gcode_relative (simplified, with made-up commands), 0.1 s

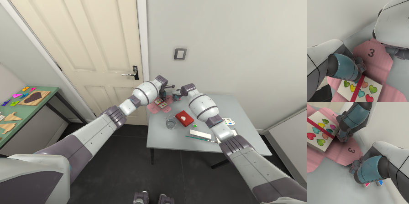R 809 -140 809, 9 -20 -98, 81 59 -4, 0, tips 47 78 127, 30 53 79, 7 50 80. L 785 4 803, -36 -5 -93, -92 -12 37, 0, tips 46 -80 125, 29 -56 78, 8 -50 80. Base. Camera 114 9 1539, 66 8 -75, 12 -99 0

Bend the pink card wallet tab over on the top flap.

T1 G91 G1 X-1.7 Y1.6 Z4.4
T1 M100 (thumb) -0.6 1.1 0.4
